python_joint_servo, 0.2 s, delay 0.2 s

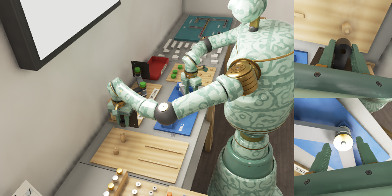R joints 69 14 -80 115 112 -129 82, 340 -6 105, 0 0 -100, -87 50 0, 52. L joints 74 40 -66 69 108 -112 -25, 579 326 109, 0 0 -100, 100 6 0, 32. Torso joints 333. Base. Camera -27 1202 1018, 38 -71 -59, -91 -41 -8
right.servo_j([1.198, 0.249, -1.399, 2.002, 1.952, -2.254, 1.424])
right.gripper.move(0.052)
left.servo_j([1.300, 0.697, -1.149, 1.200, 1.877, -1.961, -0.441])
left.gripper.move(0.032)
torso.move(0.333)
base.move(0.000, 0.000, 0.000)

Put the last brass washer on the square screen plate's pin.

right.servo_j([1.219, 0.411, -1.327, 2.103, 2.044, -2.289, 1.299])
left.servo_j([1.385, 0.654, -1.236, 1.444, 1.998, -2.072, -0.079])
left.gripper.move(0.021)
